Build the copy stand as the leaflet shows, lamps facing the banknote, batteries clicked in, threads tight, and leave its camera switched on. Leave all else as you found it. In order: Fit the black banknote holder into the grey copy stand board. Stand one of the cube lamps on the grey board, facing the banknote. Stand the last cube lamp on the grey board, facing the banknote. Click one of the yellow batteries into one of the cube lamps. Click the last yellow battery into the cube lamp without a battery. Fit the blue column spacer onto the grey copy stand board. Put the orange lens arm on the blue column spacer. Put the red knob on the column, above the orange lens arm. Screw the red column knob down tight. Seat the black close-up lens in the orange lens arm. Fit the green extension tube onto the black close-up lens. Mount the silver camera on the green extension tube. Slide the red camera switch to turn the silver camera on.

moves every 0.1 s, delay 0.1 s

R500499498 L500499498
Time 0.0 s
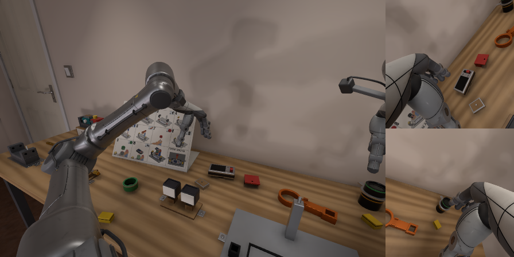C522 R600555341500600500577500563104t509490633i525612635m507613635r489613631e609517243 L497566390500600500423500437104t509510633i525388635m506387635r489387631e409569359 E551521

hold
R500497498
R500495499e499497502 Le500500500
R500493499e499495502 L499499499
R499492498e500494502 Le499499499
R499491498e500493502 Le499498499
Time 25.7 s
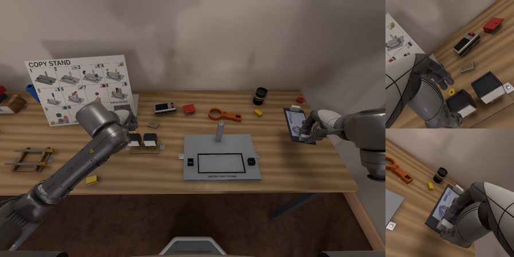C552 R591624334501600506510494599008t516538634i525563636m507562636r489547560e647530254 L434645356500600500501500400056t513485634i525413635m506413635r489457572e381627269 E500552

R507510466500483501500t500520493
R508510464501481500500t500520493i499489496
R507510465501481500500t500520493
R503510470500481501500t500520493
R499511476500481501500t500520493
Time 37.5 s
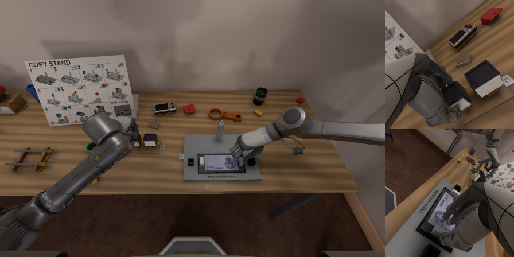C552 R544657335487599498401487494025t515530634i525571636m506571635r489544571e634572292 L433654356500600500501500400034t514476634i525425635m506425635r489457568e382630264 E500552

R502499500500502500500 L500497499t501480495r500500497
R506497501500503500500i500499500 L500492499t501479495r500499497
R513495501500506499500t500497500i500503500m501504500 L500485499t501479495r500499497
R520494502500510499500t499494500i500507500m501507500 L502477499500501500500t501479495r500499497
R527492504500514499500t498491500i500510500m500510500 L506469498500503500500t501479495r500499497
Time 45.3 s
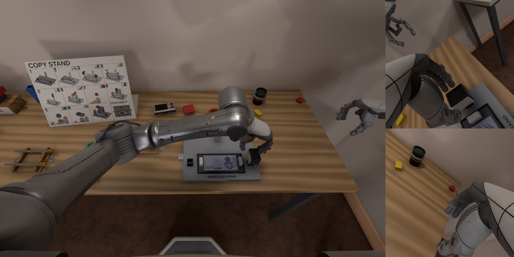C552 R640630356500600500500500600056t513515635i525587636m507587635r489544571e646533258 L545639335499600500400499506043t514479634i525420635m506420636r489456569e437608320 E500552

L449494494500506500500
L447497494500506500500
L446497494499506500500
L445497494499506501500
L445498494499506501500
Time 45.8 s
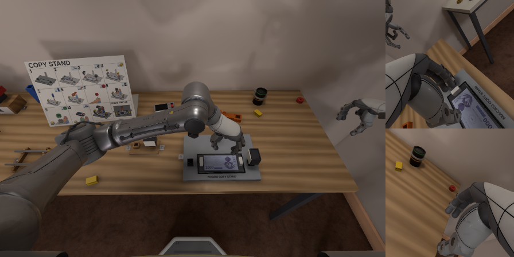C552 R640630356500600500500500600056t513515635i525587636m507587635r489544571e646533258 L518636332500600500401499517043t514479634i525420635m506420636r489457571e412607317 E500552

L445498495499507500500
L445498494499507500500
L445497494499506501500
L445497494499506501500e458488481
L445498495499506501500
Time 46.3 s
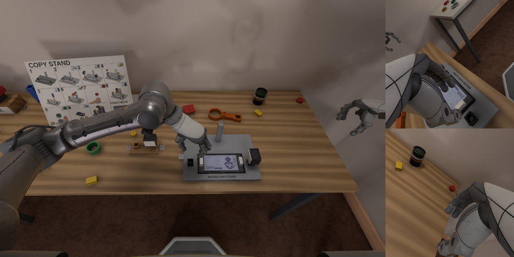C552 R640630356500600500500500600056t513515635i525587636m507587635r489544571e647533258 L489635329500600500404500528043t514479634i525420635m506420636r489457571e386601308 E500552

L446498494499506500500
L445498494500506500500
L445498494500507500500
L445497495499507501500
L445497495499506501500
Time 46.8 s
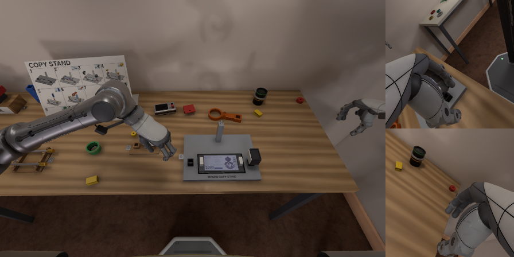C552 R640630356500600500500500600056t513515635i525587636m507587635r489544571e647533258 L461634327500600501408500540043t514479634i525420635m506420636r489457571e366591294 E500552

L445498495499506500500
L444498494499506500500
L444498494500506501500
L445498494500506501500
L445498494499506500500
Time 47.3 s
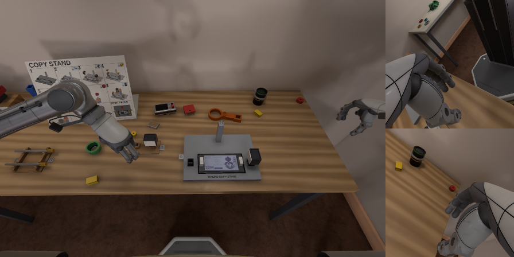C552 R640630356500600500500500600056t513515635i525587636m507587635r489544571e647533258 L432633324500600501413499550043t514479634i525420635m506420636r489457571e351578278 E500552

L445497495499506500500
L445498495500506501500
L445498494500506501500
L445498494499506500500
L445497495499506500500
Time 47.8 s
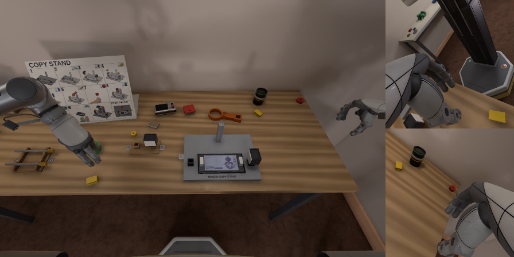C552 R640630356500600500500500600056t513515635i525587636m507587635r489544571e647533259 L403631321500600500419500559043t514479634i525420635m506420636r489457571e344566265 E500552

L445497495500507501500
L445498494500506501500
L447498494500506501500
L453498495500505501500
L461499495500504501500
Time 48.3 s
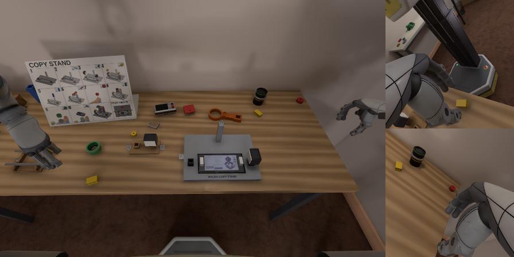C552 R641630356500600500500500600056t513515635i525587636m507587635r489544571e647533259 L376630319500600500426500568043t514479634i525420635m506420636r489457571e342558258 E500552

L471499496500503501500
L482499497500502501500
L492500499
L497500499
hold
